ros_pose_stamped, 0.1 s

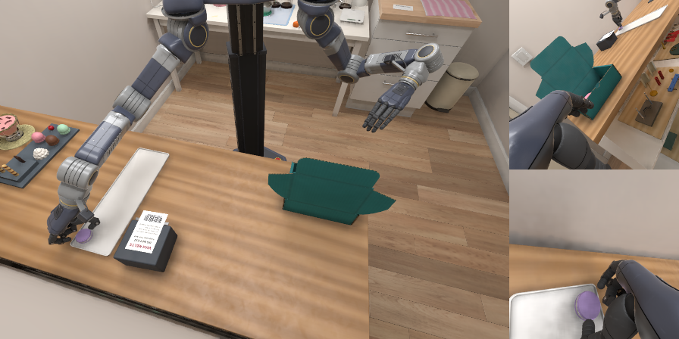R 561 -613 25, 0 0 -100, 43 -90 0, 32, tips 15 15 108, 16 79 109, 6 44 75, -10 40 66, -21 39 60. L 375 369 134, 14 -24 -96, -50 82 -27, 96, tips 15 12 123, 21 -106 124, 4 -106 125, -13 -107 122, -28 -104 102. Base. Camera 918 -142 712, -58 9 -81, 18 98 -1
right_pose: {position: {x: 0.5614, y: -0.6131, z: 0.0246}, orientation: {x: 0.976, y: 0.220, z: -0.002, w: 0.000}}
right_gripper: {position: 0.0317}
right_thumb: {thumb_x: 0.0155, thumb_y: 0.0147, thumb_z: 0.1083}
right_index: {index_x: 0.0156, index_y: 0.0790, index_z: 0.1089}
right_middle: {middle_x: 0.0060, middle_y: 0.0437, middle_z: 0.0749}
right_ring: {ring_x: -0.0097, ring_y: 0.0403, ring_z: 0.0664}
right_little: {little_x: -0.0215, little_y: 0.0390, little_z: 0.0600}
left_pose: {position: {x: 0.3752, y: 0.3694, z: 0.1339}, orientation: {x: -0.270, y: 0.953, z: -0.134, w: 0.036}}
left_gripper: {position: 0.0960}
left_thumb: {thumb_x: 0.0150, thumb_y: 0.0120, thumb_z: 0.1231}
left_index: {index_x: 0.0211, index_y: -0.1057, index_z: 0.1242}
left_middle: {middle_x: 0.0040, middle_y: -0.1062, middle_z: 0.1253}
left_ring: {ring_x: -0.0125, ring_y: -0.1069, ring_z: 0.1215}
left_little: {little_x: -0.0281, little_y: -0.1044, little_z: 0.1022}
base: {forward: 0.0000, left: 0.0000, turn_left: 0.000}

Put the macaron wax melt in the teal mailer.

right_pose: {position: {x: 0.5600, y: -0.6117, z: 0.0109}, orientation: {x: 0.975, y: 0.222, z: 0.000, w: 0.001}}
right_gripper: {position: 0.0323}
right_thumb: {thumb_x: 0.0147, thumb_y: 0.0139, thumb_z: 0.1091}
right_index: {index_x: 0.0154, index_y: 0.0790, index_z: 0.1089}
right_middle: {middle_x: 0.0060, middle_y: 0.0444, middle_z: 0.0743}
right_ring: {ring_x: -0.0098, ring_y: 0.0404, ring_z: 0.0667}
right_little: {little_x: -0.0211, little_y: 0.0391, little_z: 0.0596}
left_pose: {position: {x: 0.3750, y: 0.3695, z: 0.1342}, orientation: {x: -0.270, y: 0.953, z: -0.134, w: 0.036}}
base: {forward: 0.0000, left: 0.0001, turn_left: 0.000}
